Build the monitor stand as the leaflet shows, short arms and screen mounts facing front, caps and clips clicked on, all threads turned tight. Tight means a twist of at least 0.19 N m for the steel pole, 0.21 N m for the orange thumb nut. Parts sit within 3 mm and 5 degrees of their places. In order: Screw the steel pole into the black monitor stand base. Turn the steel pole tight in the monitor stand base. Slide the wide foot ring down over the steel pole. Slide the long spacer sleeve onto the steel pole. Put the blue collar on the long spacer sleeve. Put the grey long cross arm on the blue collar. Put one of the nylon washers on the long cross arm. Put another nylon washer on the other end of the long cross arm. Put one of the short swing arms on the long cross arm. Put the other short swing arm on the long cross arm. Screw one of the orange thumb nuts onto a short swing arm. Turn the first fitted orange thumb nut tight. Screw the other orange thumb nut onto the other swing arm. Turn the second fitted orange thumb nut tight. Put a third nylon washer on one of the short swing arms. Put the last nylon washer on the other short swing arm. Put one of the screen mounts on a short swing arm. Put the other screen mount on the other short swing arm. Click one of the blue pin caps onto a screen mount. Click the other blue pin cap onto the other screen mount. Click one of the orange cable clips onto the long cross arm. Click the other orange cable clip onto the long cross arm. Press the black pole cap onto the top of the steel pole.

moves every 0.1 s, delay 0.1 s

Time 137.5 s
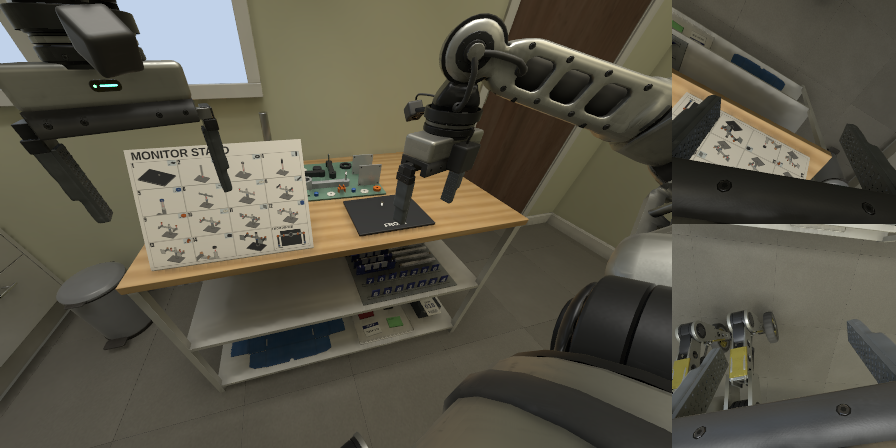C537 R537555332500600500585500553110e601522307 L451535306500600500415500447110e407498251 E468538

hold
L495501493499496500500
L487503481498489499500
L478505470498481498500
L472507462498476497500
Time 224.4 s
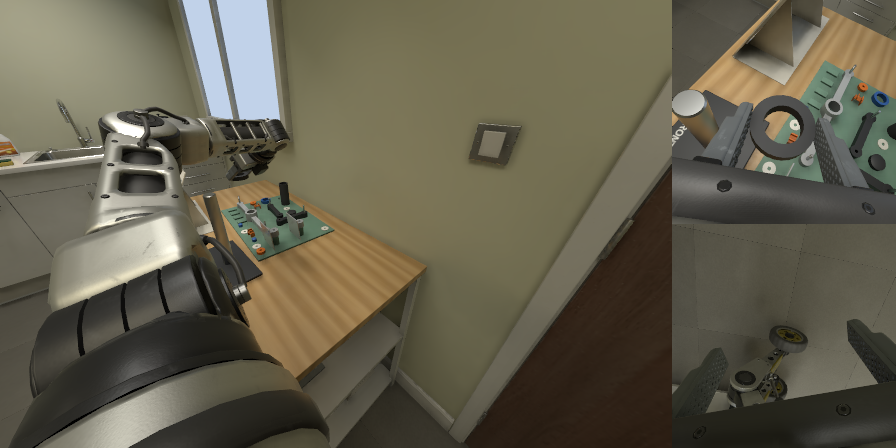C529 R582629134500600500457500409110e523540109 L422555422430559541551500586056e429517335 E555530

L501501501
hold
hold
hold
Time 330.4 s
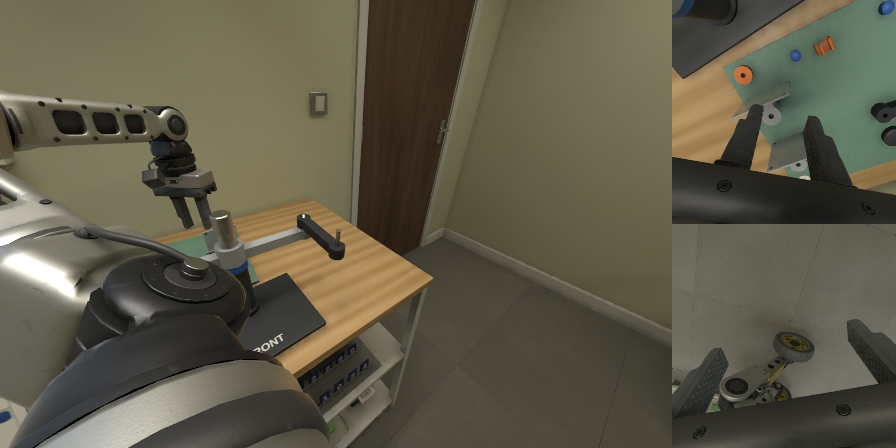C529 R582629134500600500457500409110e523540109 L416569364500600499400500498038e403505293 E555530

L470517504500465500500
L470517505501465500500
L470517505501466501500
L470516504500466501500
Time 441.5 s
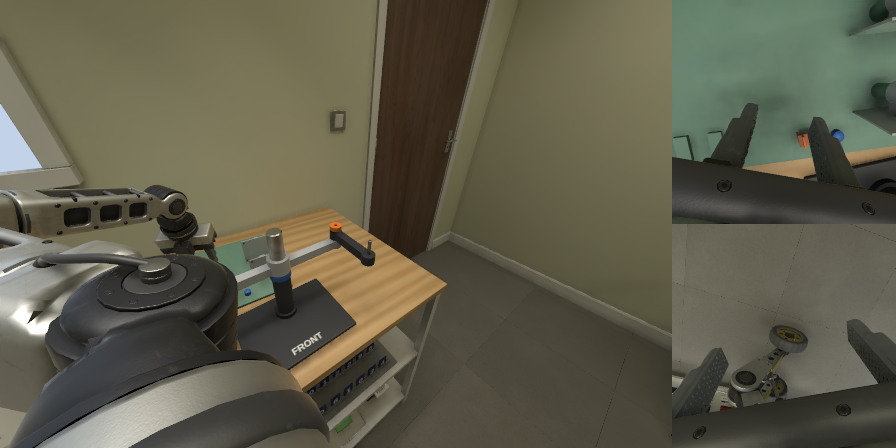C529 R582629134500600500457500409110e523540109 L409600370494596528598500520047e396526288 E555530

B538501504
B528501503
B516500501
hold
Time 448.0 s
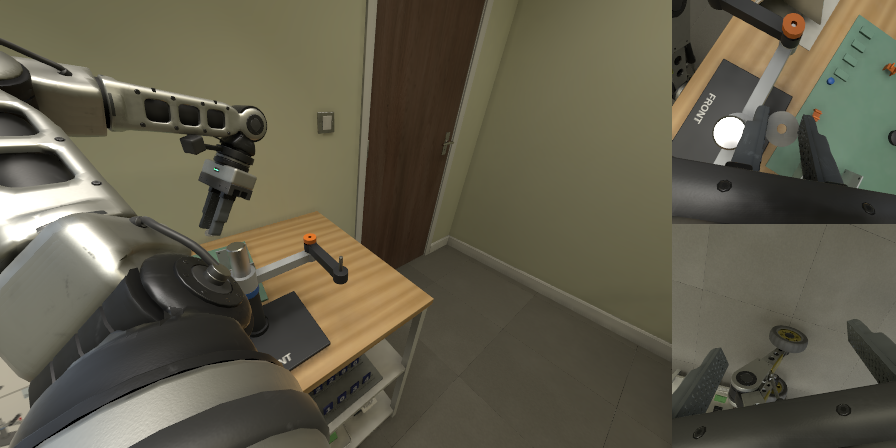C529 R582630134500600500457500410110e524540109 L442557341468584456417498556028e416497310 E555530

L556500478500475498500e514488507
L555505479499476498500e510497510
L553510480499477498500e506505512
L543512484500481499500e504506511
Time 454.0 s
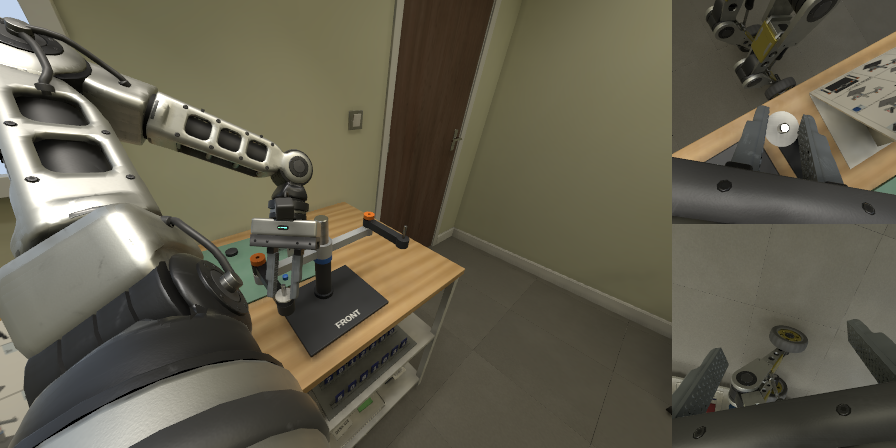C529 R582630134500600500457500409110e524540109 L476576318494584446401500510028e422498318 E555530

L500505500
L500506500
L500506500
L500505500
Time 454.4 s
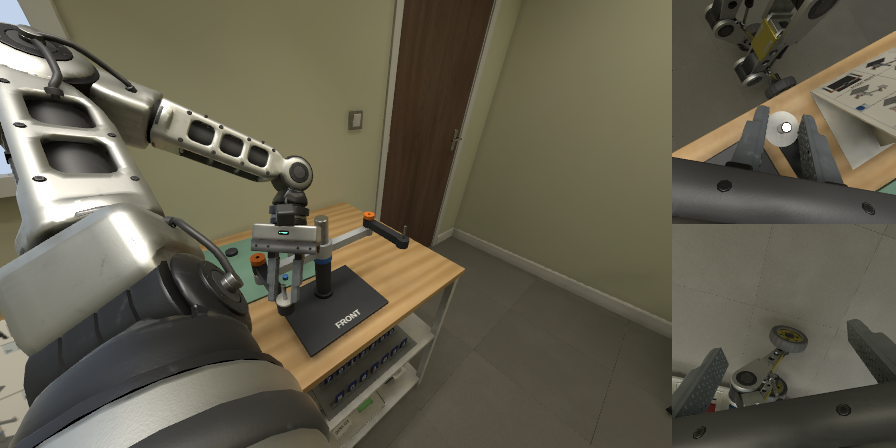C529 R582630134500600500457500409110e524540109 L476578318494584446401500511028e422499319 E555530

L500505500
L500500500
hold
hold
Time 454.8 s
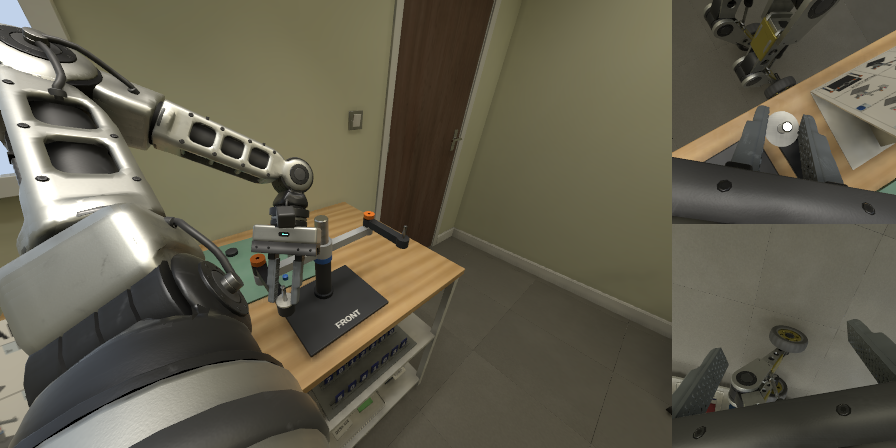C529 R582630134500600500457500409110e524540109 L476579318494584446401500511028e422499319 E555530

hold
hold
hold
L500500501500500500520
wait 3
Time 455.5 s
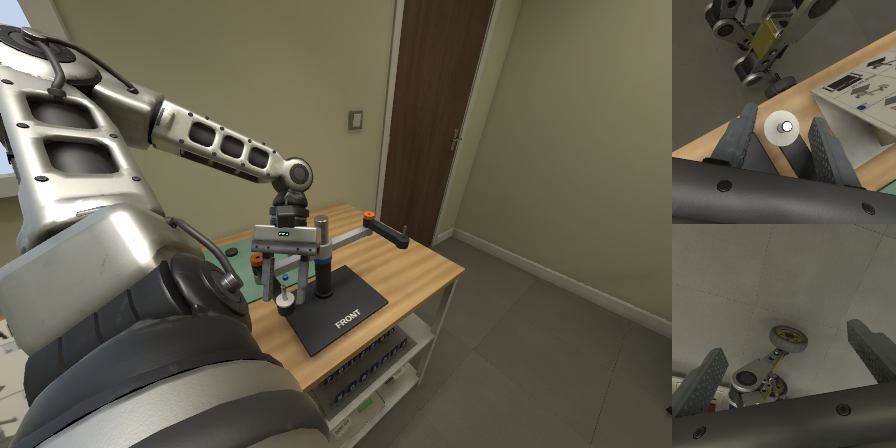C529 R582630134500600500457500409110e524540109 L476579318494584446401500511048e422499319 E555530

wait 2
L500499500
L500492500
L500483500
L500476500
L500472500
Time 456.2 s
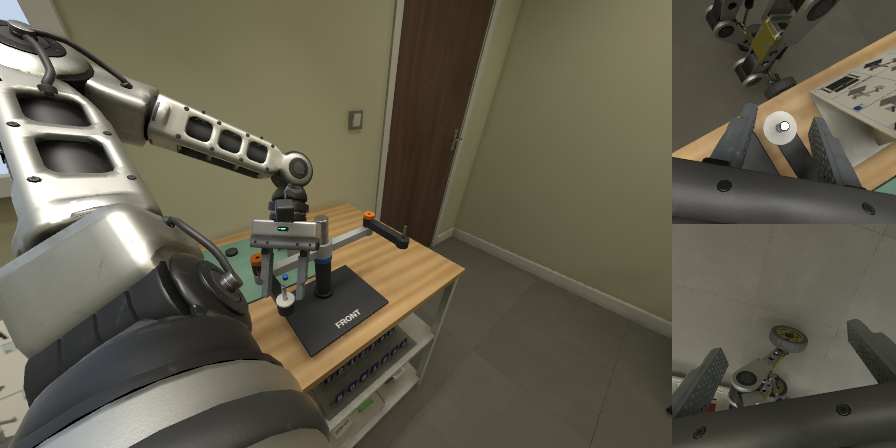C529 R582630134500600500457500409110e524540109 L476574318494584446401500511048e421496316 E555530

L500475500
L500481499
L500489500499500500500
hold
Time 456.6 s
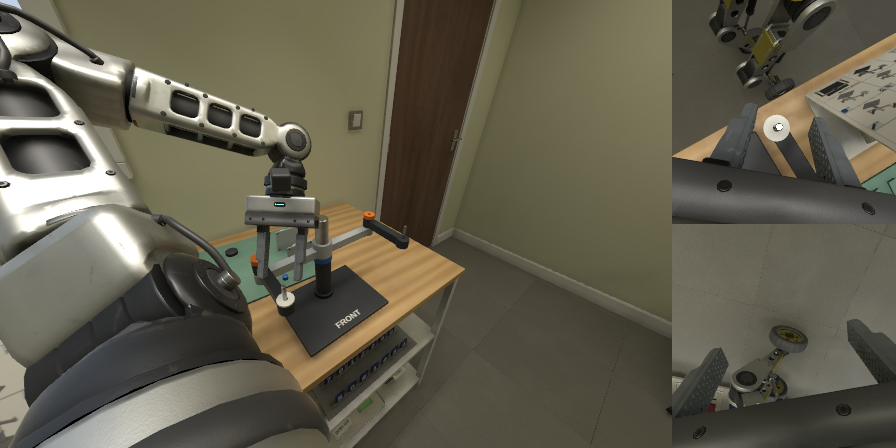C529 R582630134500600500457500409110e524540109 L476564318494584446401500511048e420494312 E555530

hold
hold
B501500500
B505500499
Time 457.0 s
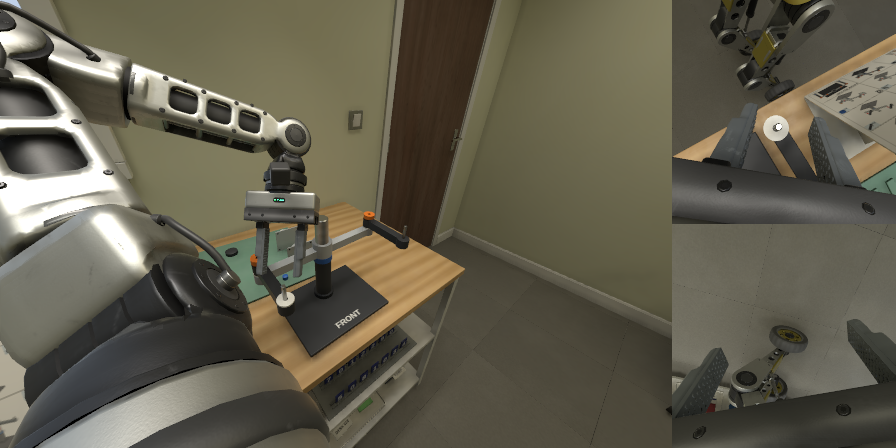C529 R582630134500600500457500409110e524540109 L476563318494584446401500511048e420494313 E555530

B512500498
B519500498
B525500497
L501500500 B531500496
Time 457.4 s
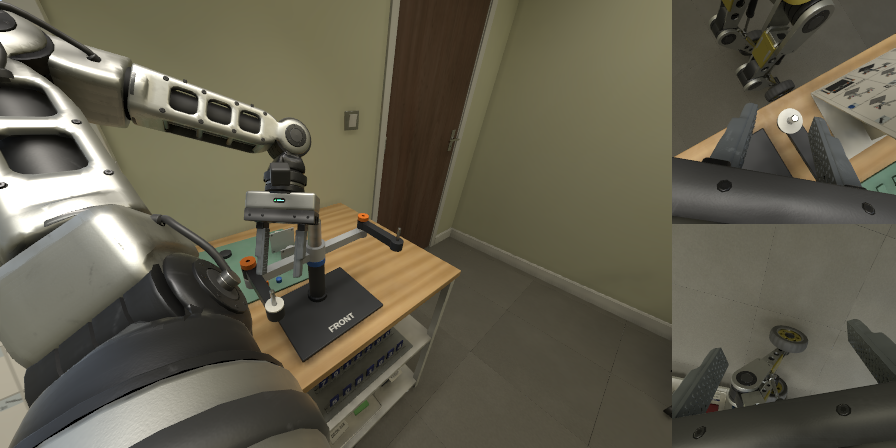C529 R582630134500600500457500409110e524540109 L476563318494584446401500511048e420494313 E555530

B537500495
B542500494
B547499493
B552499493
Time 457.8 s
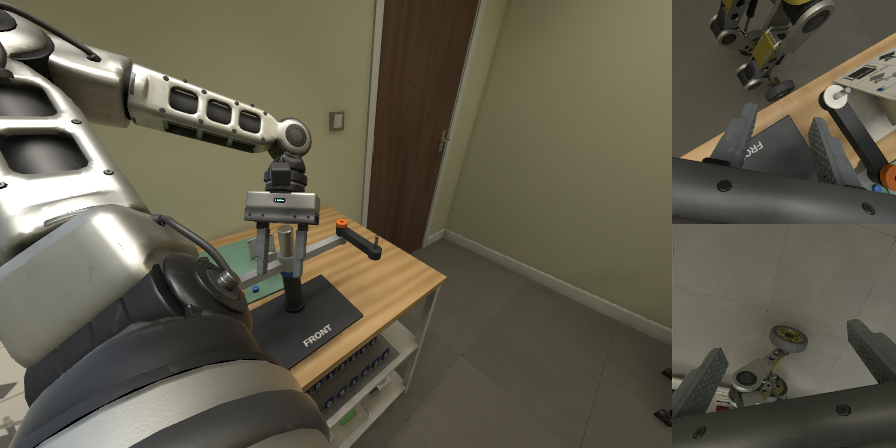C529 R582630134500600500457500410110e524540109 L476563318494584446401500511048e421494313 E555530

B557500492
B560500492
B563500491
B566499491
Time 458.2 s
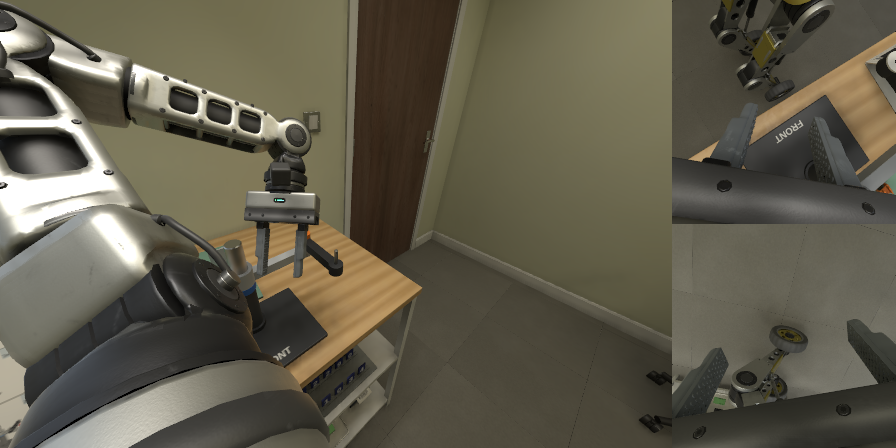C529 R582630134500600500457500409110e524540109 L476563318494584446401500511048e420494313 E555530

B568499491
B570499490
B571499490
B571500490
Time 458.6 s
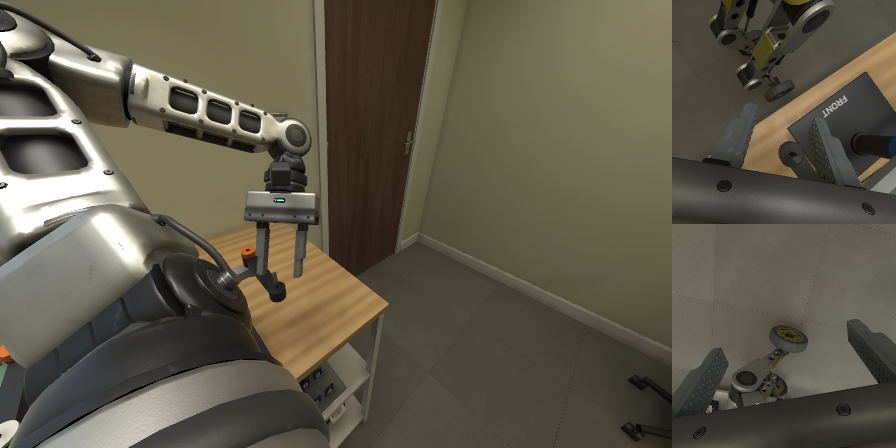C529 R582630134500600500457500409110e524540109 L476563318494584446401500511048e420494313 E555530

B571500490
B571499490
B569499491
B567500491
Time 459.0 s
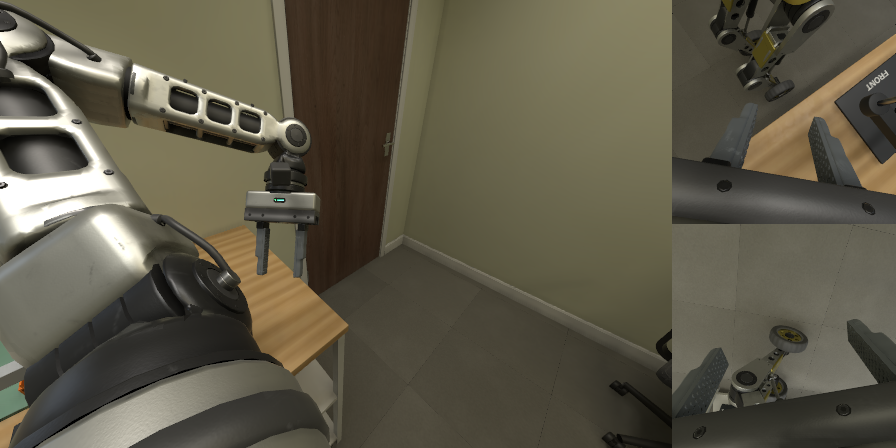C529 R582630134500600500457500409110e524540109 L476563318494584446401500511048e420494313 E555530

B564500491
B562499491
B558499492
B554500493
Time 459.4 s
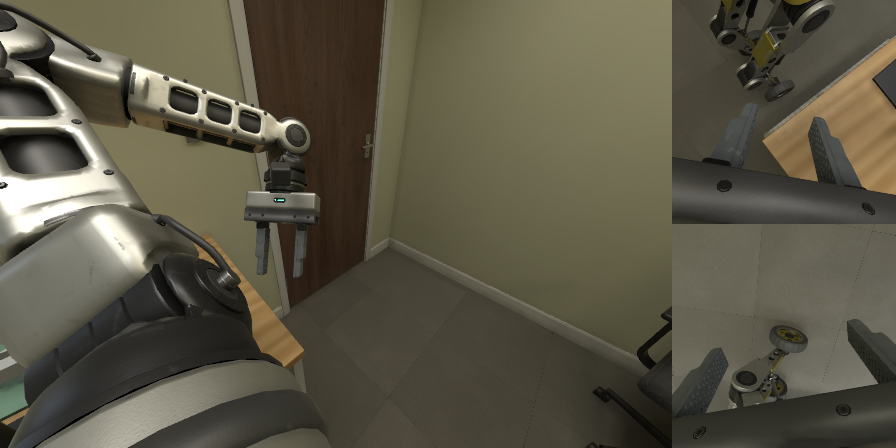C529 R582630134500600500457500409110e521540108 L476563318494584446401500511048e417494311 E555530

B549500493
B544500494
B539500495
B533500496
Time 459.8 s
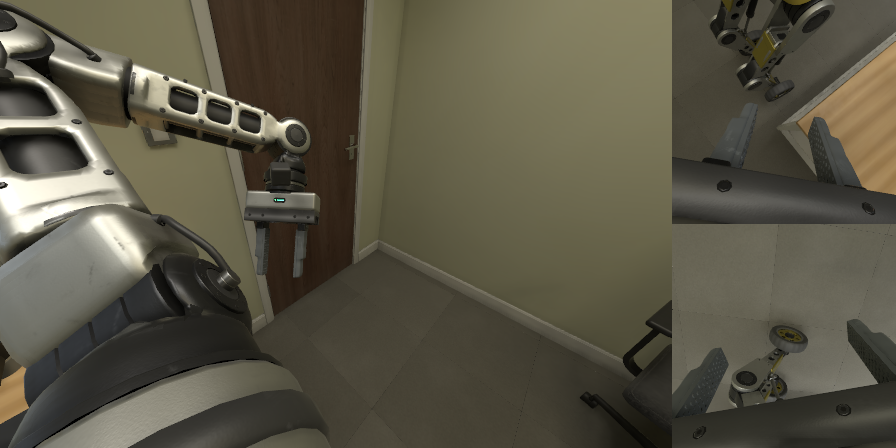C529 R582630134500600500458500409110e524540109 L476563318494584446401500511048e420494313 E555530

B527500496
B521500497
B515500498
B508500499
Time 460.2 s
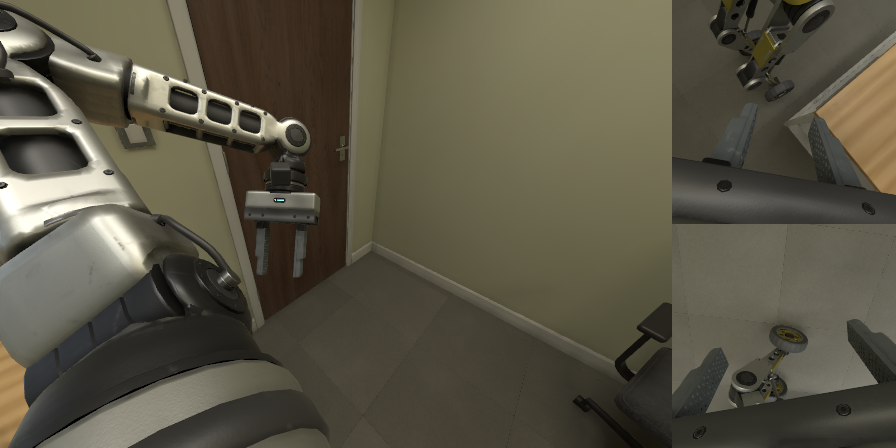C529 R582630134500600500458500409110e523540109 L476563318494584446401500511048e419494312 E555530

B503500500
B503500504
B506500510
B511500516
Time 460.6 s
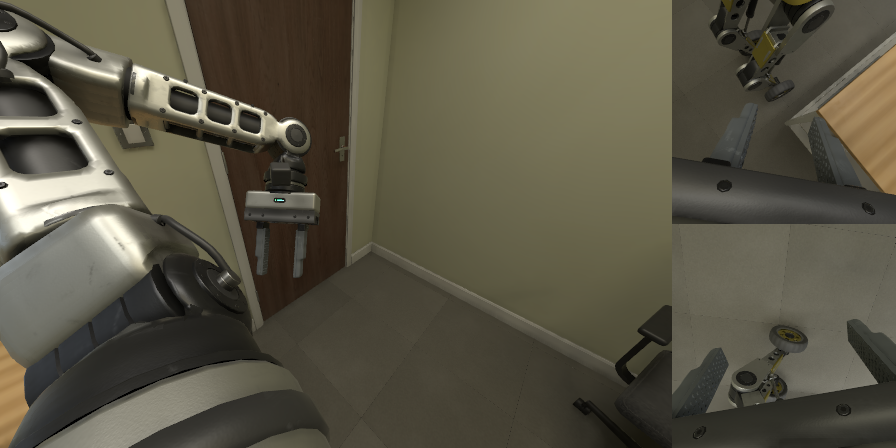C529 R582630134500600500457500410110e524540110 L476563318494584446401500511048e420494313 E555530

B515500522
L500500500 B519500528
R501500501 B523500533
B526501539
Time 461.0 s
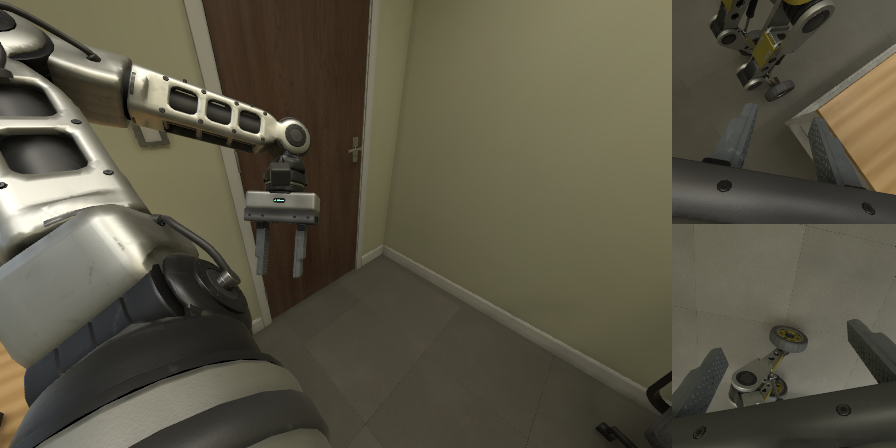C529 R582630134500600500457500410110e524540110 L476563318495584446401500511048e420494313 E555530

B529502544
B532502549
B536501553
L500500500 B539502558
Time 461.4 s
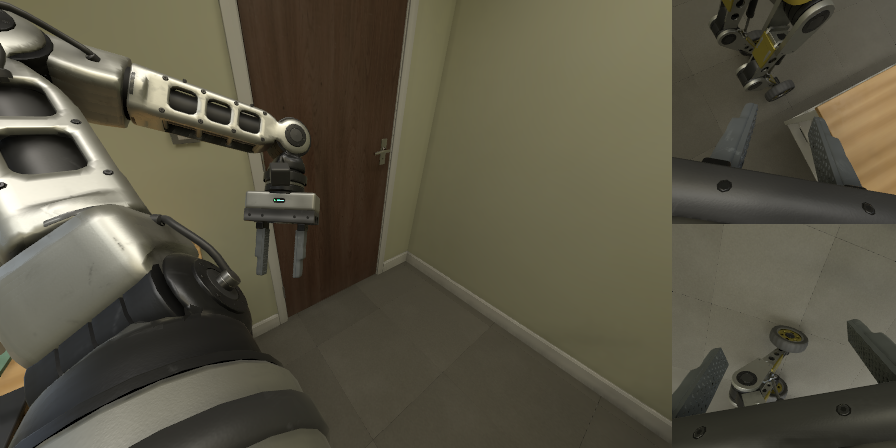C529 R582630134500600500457500409110e524540109 L476563318495584446401500510048e420494313 E555530

B541502562
B543503566
B546503569
B548503572
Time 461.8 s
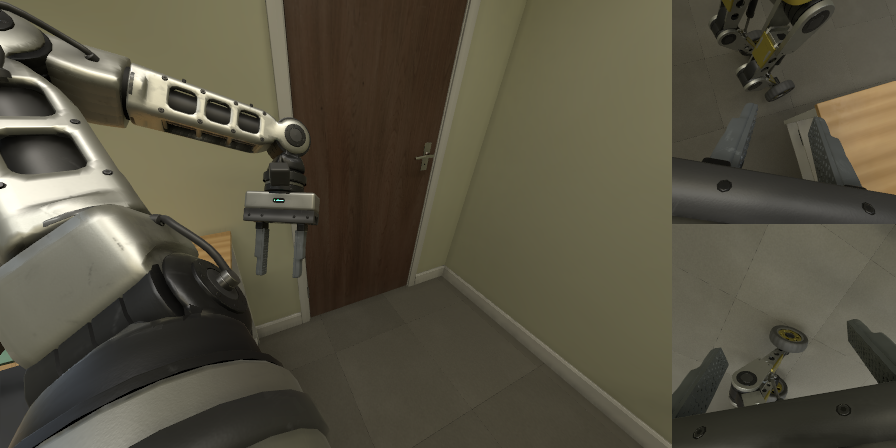C529 R582630134500600500457500409110e524540110 L476563318495584446401500510048e420494313 E555530

R501500501 B550503575
B552504578
B553504580
L499501501 B554504582
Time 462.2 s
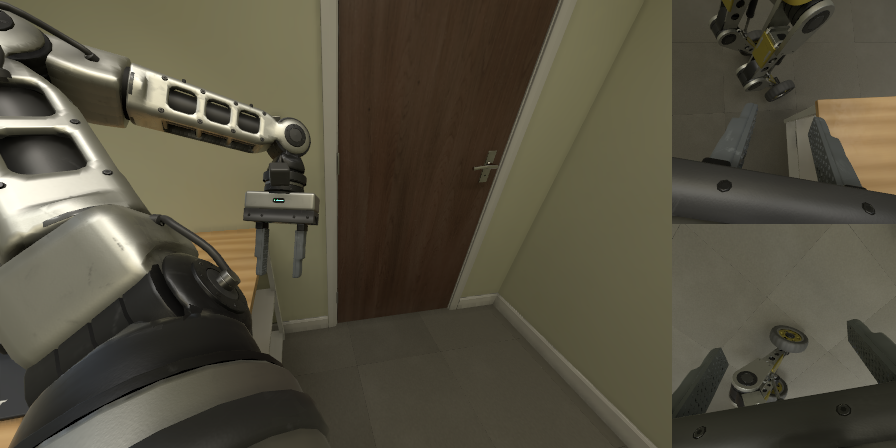C529 R582630134500600500457500409110e524540109 L476563318495584446401500510048e420494312 E555530

B554504583
B555505583
L500500500 B555505583
B555504583
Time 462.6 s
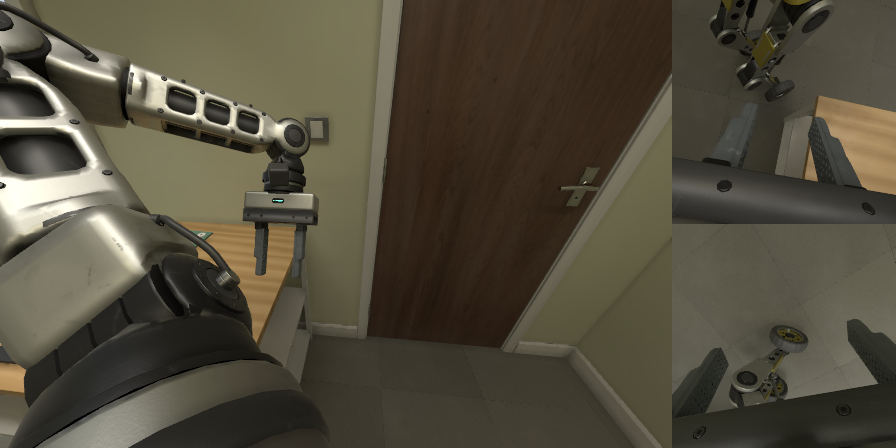C529 R582630134500600500457500409110e524540109 L475563318495584446401500510048e420494312 E555530

B555504583
B555504582
B554504581
B552504579
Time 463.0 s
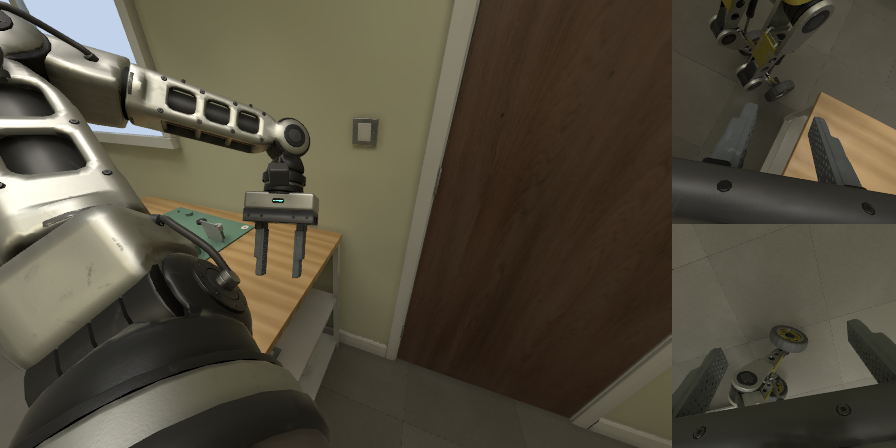C529 R582630134500600500457500409110e518540107 L475563318495584446401500510048e420494313 E555530

B550504577
B549503574
B548503572
B545503568
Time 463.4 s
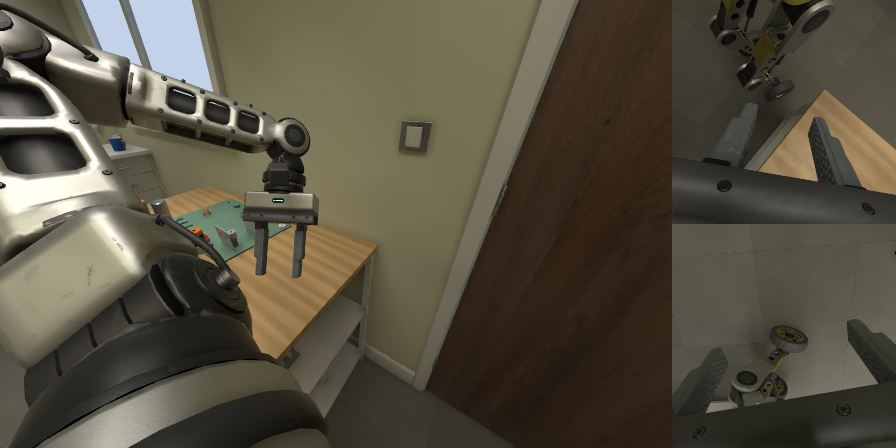C529 R582630134500600500457500409110e524540109 L475563318495584446401500510048e420494312 E555530

B542503564
B540502560
L500500500 B538502557
B534501552
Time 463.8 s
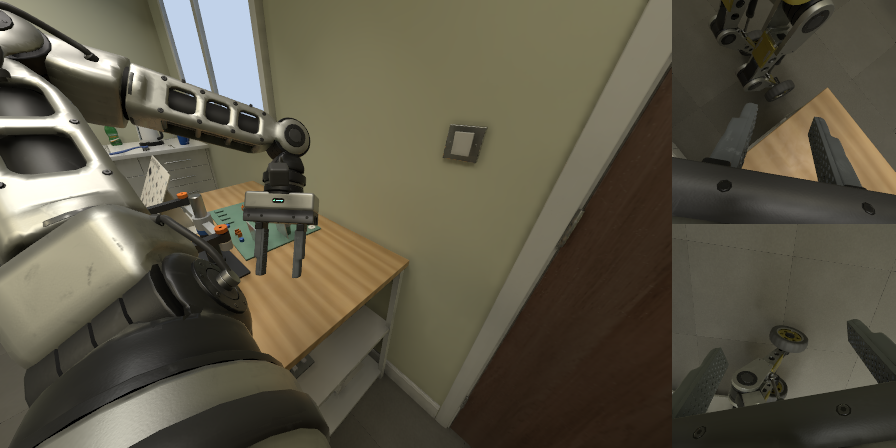C529 R582630134500600500457500409110e524540109 L475563318494584446401500510048e420494312 E555530

R499499500 B531501547
B528501542
B524501537
R500500499 B520501531
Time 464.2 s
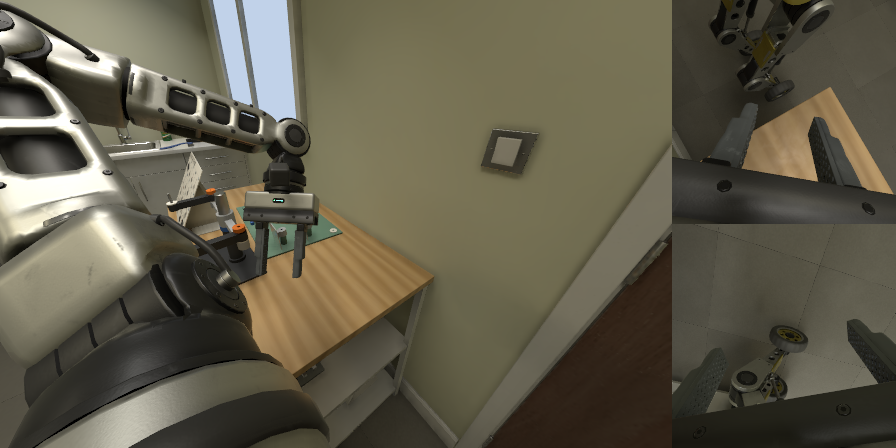C529 R582630134500600500457500409110e521540108 L476563318494584446401500510048e420494313 E555530

R499500499 B517500525
L500500500 B514500520
L501500500 B510500514
R499500499 B505500508
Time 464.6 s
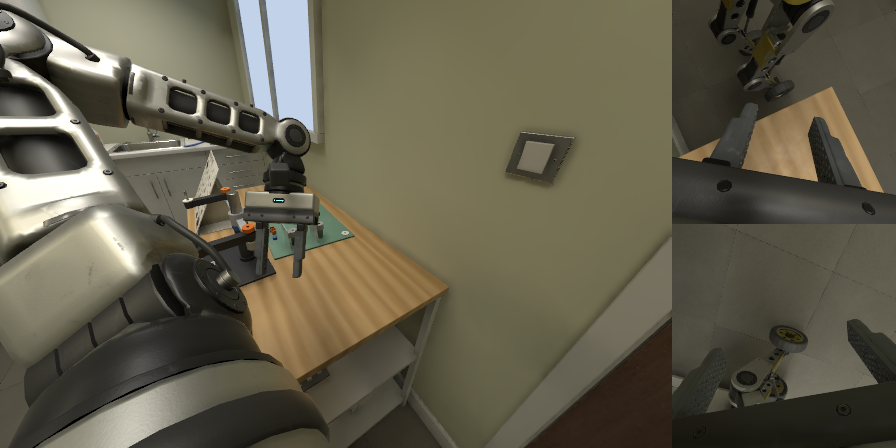C529 R582630134500600500457500409110e523540109 L476563318494584446401500510048e420494312 E555530

R499500499 B503500503
B508500499
B519500496
L502500501 B531500493
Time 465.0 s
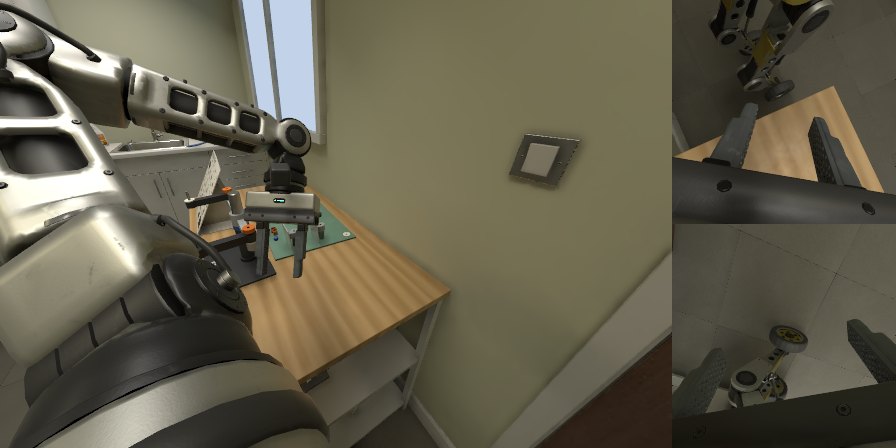C529 R582630134500600500457500410110e524540110 L476563318495584446401500511048e421495313 E555530

B542500491
B551499490
B558499489
B562499488
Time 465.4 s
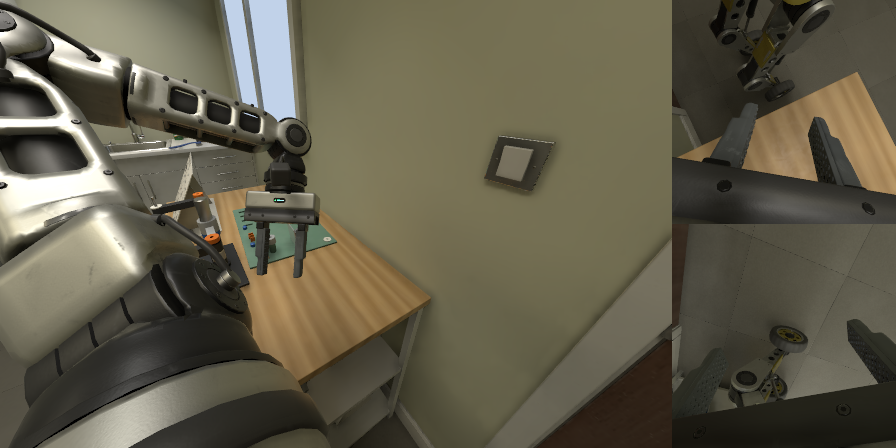C529 R582630134500600500457500410110e524540110 L476563318494584446401500511048e420494313 E555530

B563500487
B562500487
B560499488
B554499490
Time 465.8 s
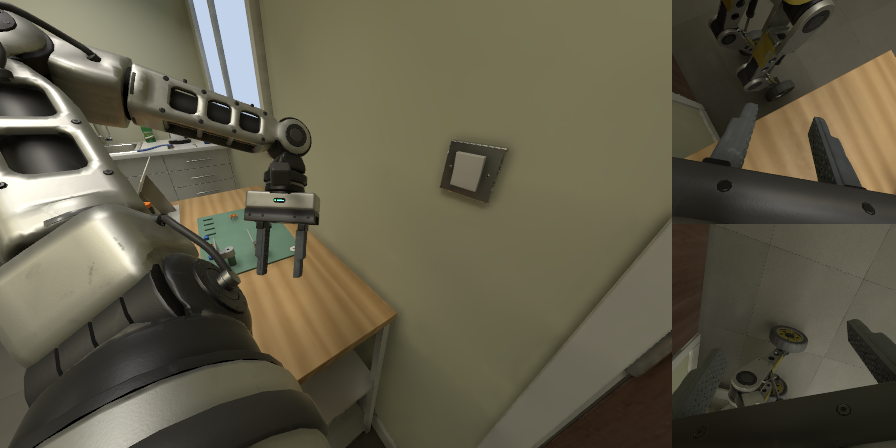C529 R582630134500600500457500409110e524540109 L476563318494584446401500511048e420494312 E555530

B547500491
B538500492
B527500494
B515500497
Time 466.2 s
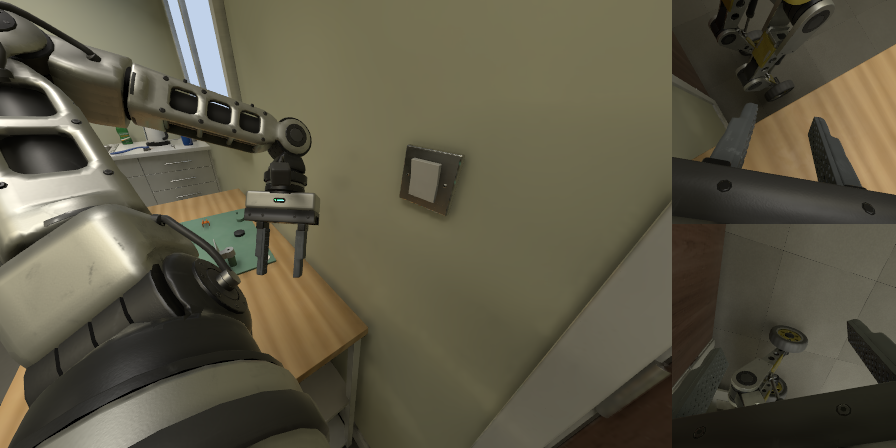C529 R582630134500600500458499409110e524540109 L476563318494584446401500511048e420494312 E555530

hold
hold
hold
hold
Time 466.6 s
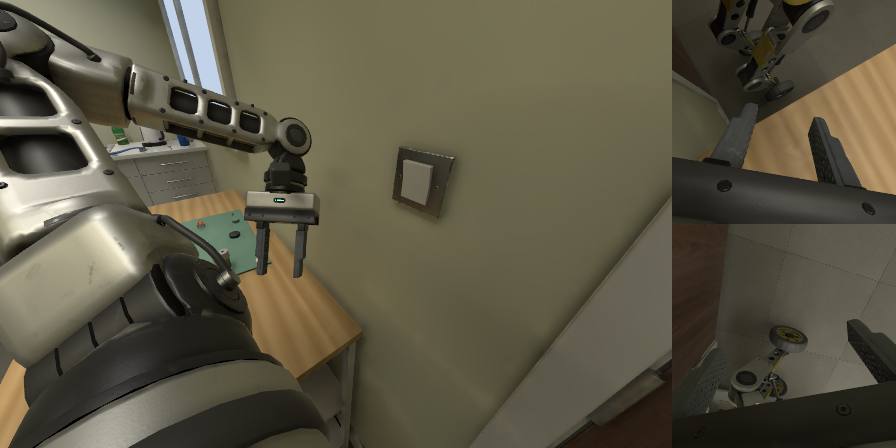C529 R582630134500600500457500410110e524540109 L476563318494584446401500511048e420494313 E555530

hold
hold
hold
R500504500e500504500 L500504500e500504500
R500511500e500511500 L500511500e500511500
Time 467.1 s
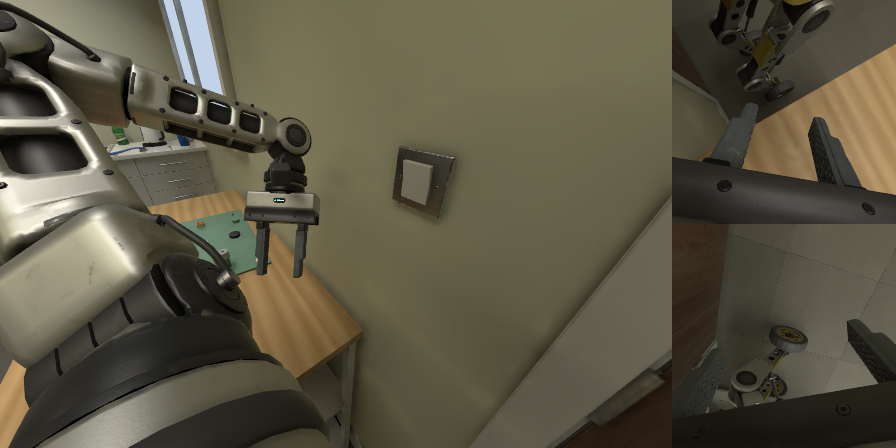C529 R582630134500600500457500409110e524540109 L476564318494584446401500510048e420494313 E555530

R500518500e501518500 L500519500e500518501
R500524500e502521500 L500524500e500521502
R500525500e503521500 L500524500e500521502
R501520500e501519500 L500520500e500519500
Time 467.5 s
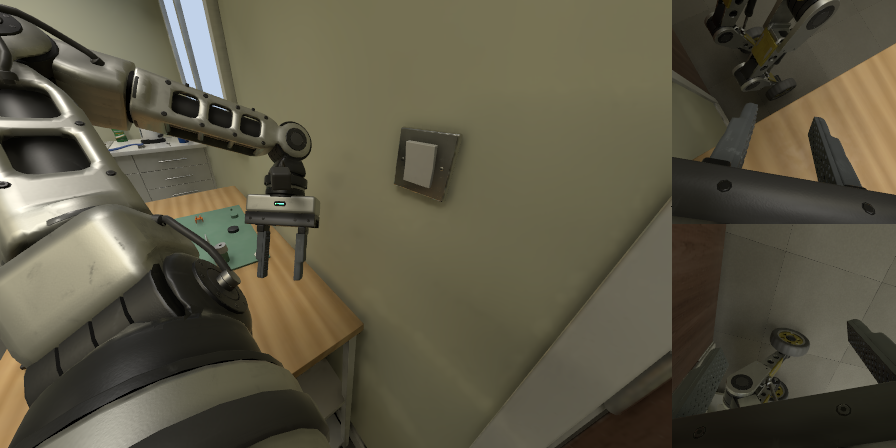C529 R582632134500600500457500410110e525541109 L476565318494584446401500511048e420495313 E555530

R500518500e500519500 L500518500e500519499
R499518500e499519500 L500519500e500519499
R500515500e498519500 L500516500e500519498
R500508500e497513500 L500508500e500512498
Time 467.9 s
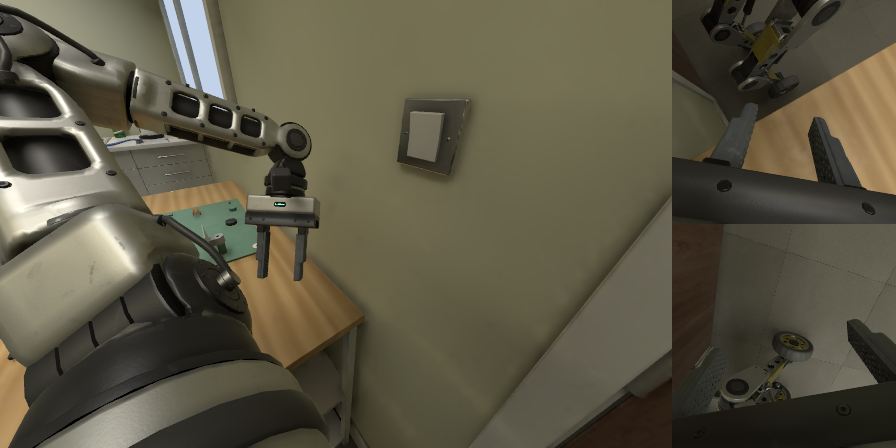C529 R582631134500600500457500409110e524540109 L476564318494584446401500511048e420495313 E555530

hold
R500500500
hold
hold
L494505511502497500500
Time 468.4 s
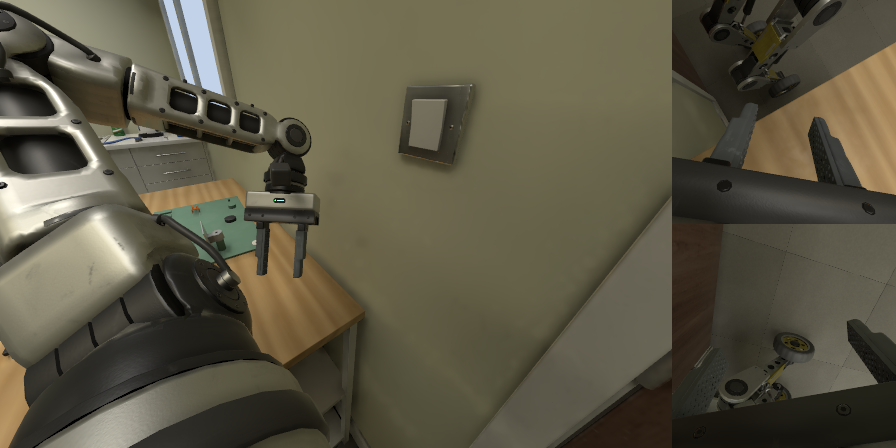C529 R582630134500600500457500409110e524540109 L476563318494584446401500510048e420494313 E555530

L489510524504493500500
L484514535506490500500
L481517541508489500500
L479518543509488500500
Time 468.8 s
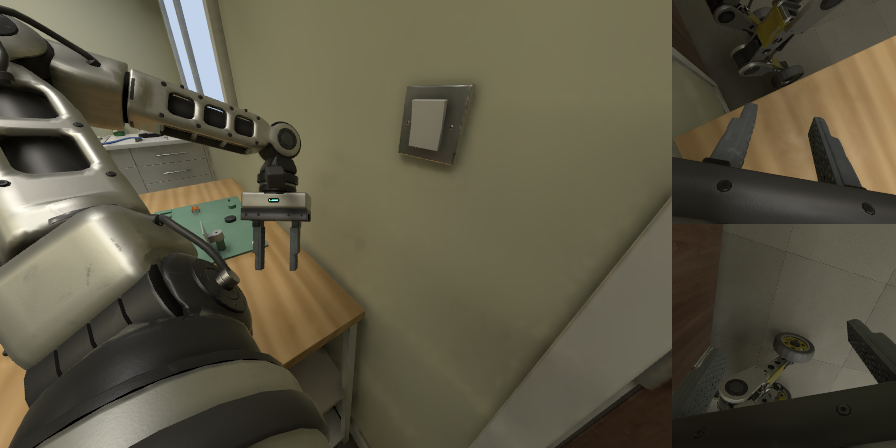C529 R582630134500600500457500409110e524540109 L472567327499587450400500501048e419495312 E555530

L478518544509487501500
L478518545509487502500
L478518545508488502500
L478518545508488502500
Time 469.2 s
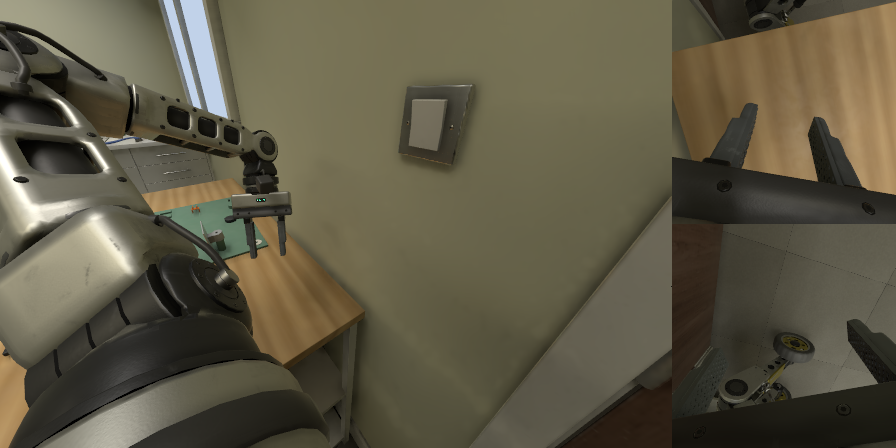C529 R582630134500600500457500409110e524540109 L462575347507592462402500482048e418498314 E555530

L478519545509488503500
L478518545509487503500e506510514
L478518545508487503500e506512515
L477518545508488504500e506515517
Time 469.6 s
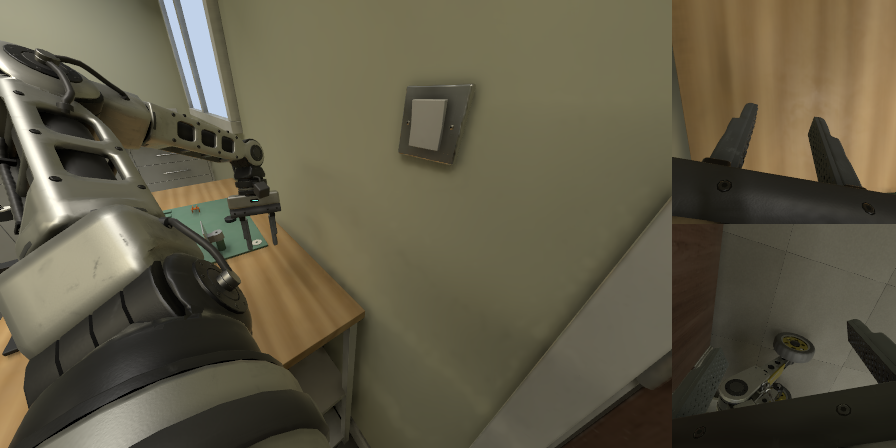C529 R582630134500600500457500409110e524540109 L452583367510596475407500463048e420502319 E555530

L477518545508488504500
L477517545508487505500
L477517544507487505500
L478517544507488505500
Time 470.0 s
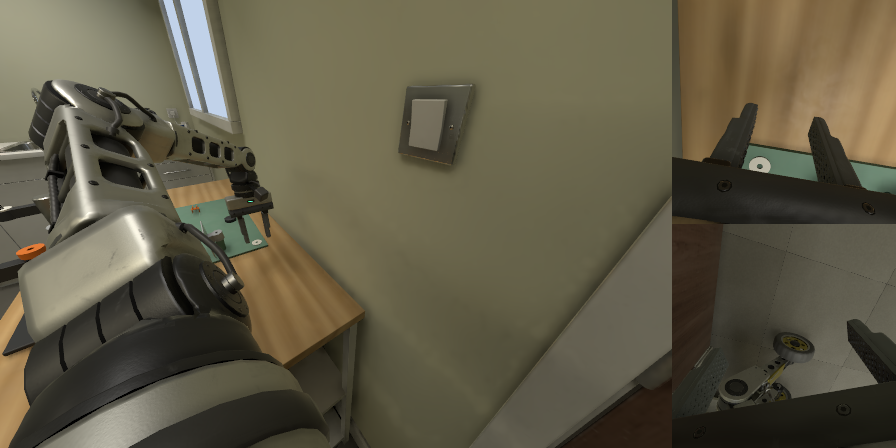C529 R582630134500600500457500409110e524540109 L442591387507599488416500446048e423511327 E555530

L480516542507489505500
L484513534506490504500
L488510524504493503500
L493506513502496502500
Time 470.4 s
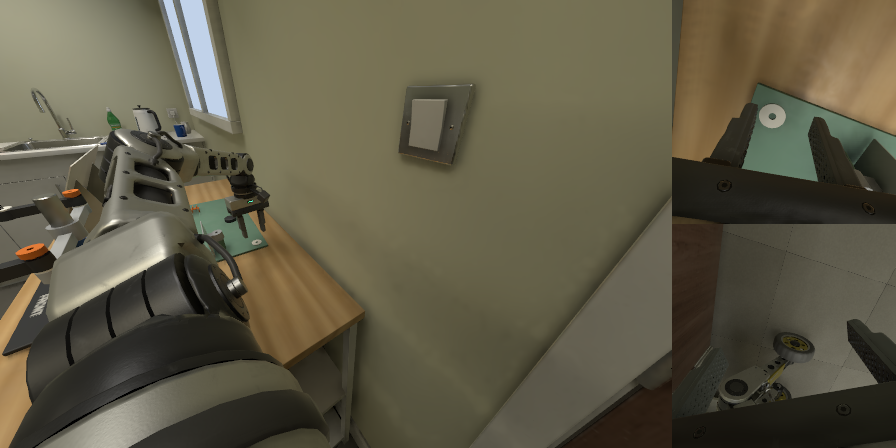C529 R582630134500600500457500409110e524540109 L433597404502600498426500433048e427525335 E555530

hold
hold
hold
L501510502
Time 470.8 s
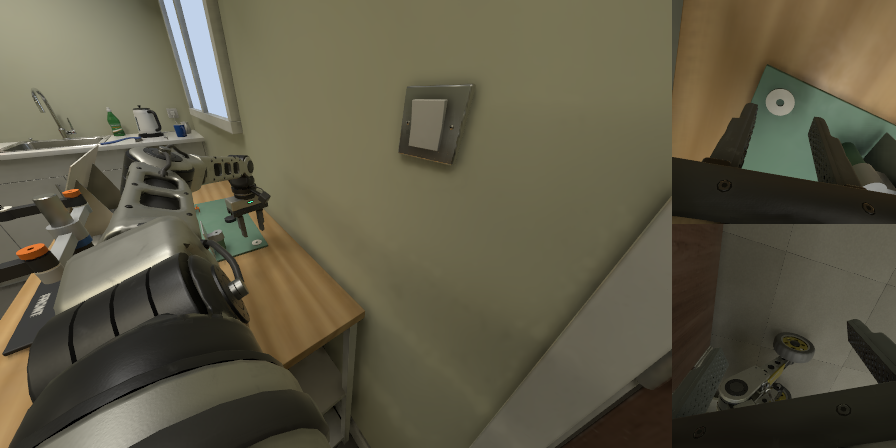C529 R582630134500600500457500409110e524540109 L431599407500600500428500430048e428530337 E555530

L501519503
L501520502
L501516501
L501514500
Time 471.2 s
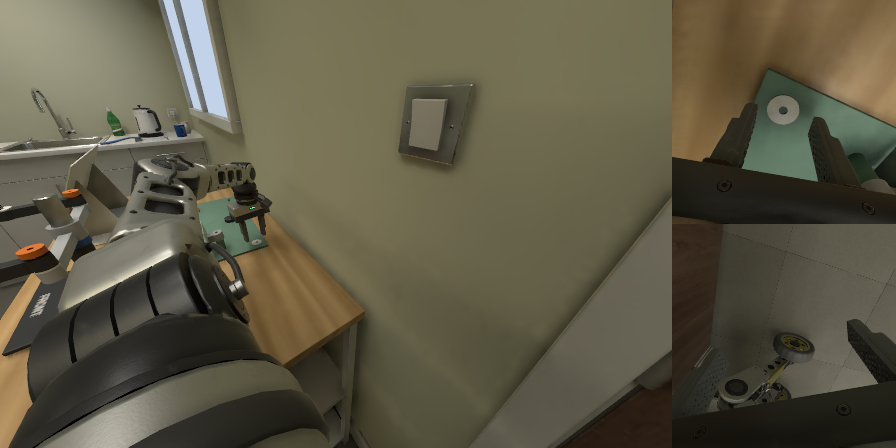C529 R582630134500600500457500409110e524540109 L431606408500600500428500430048e429536338 E555530

L500512500
L500507500
hold
hold
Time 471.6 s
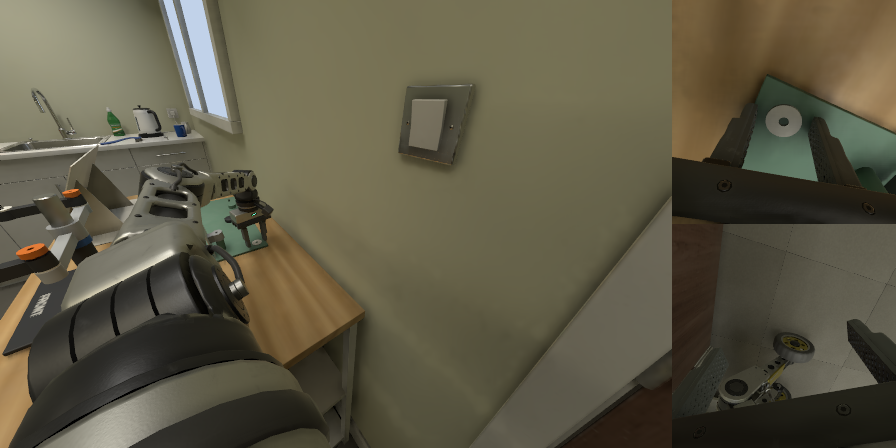C529 R582630134500600500457500409110e524540110 L432610408500600500428500430048e430537338 E555530

L500501500500500500460
L500501500500500500460
L500501500500500500467
hold
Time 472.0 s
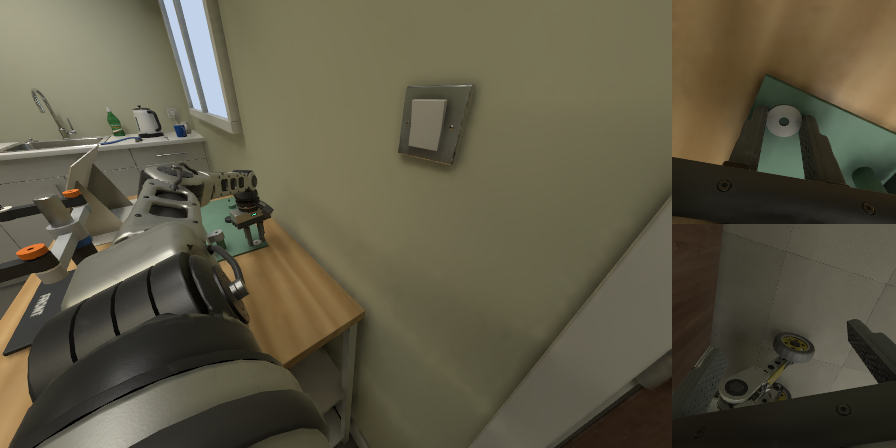C529 R582630134500600500457500409110e524540109 L432610408500600500428500430030e430537338 E555530

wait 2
L501494499500502500500
L503482496500505500500
L509470488500512500500
L516466476500523500500
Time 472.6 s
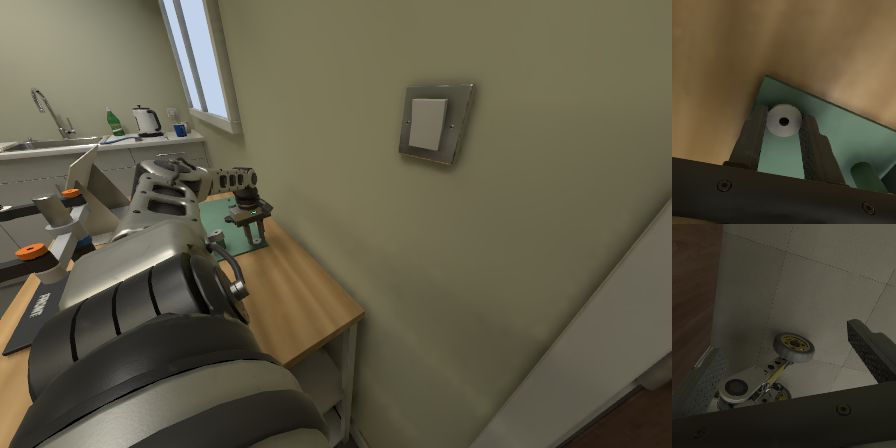C529 R582630134500600500457500409110e524540109 L432606407500600500426500433030e429533337 E555530

L520466467500530500500
L522468464499533499500
L523469464499534499500
L523469464499535500500
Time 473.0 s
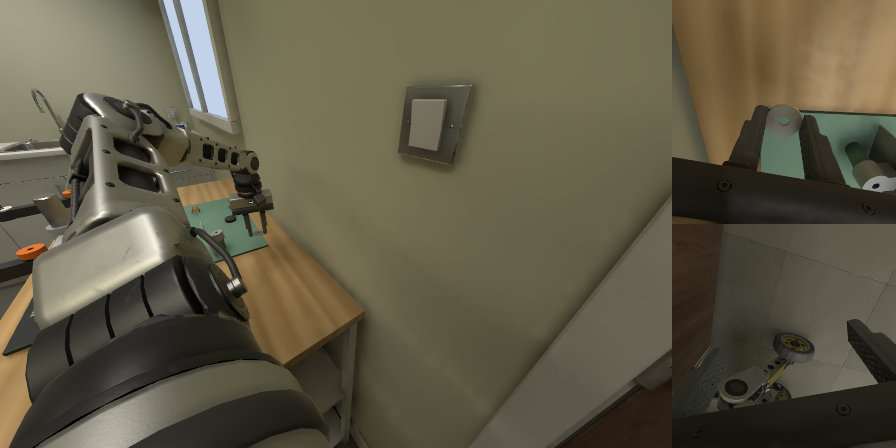C529 R582630134500600500457500409110e524540109 L440591395500600501405500469030e424511329 E555530

L523468464499535500500e493473474
L523468465499535500500
L523468465500535500500
L523468465500535500500
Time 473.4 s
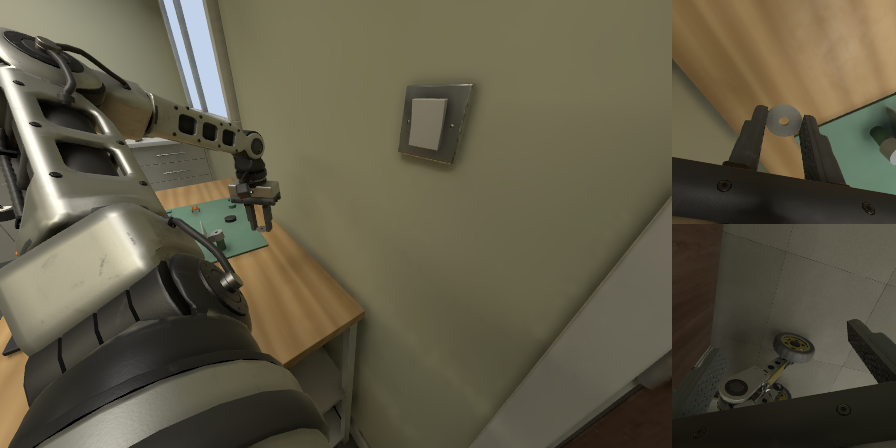C529 R582630134500600500457500409110e524540109 L451576376499600500404499527030e420497314 E555530

L524468465499535500500
L524468465499535500500
L523469465500535499500e488503484
L523469466500534499500e487510490
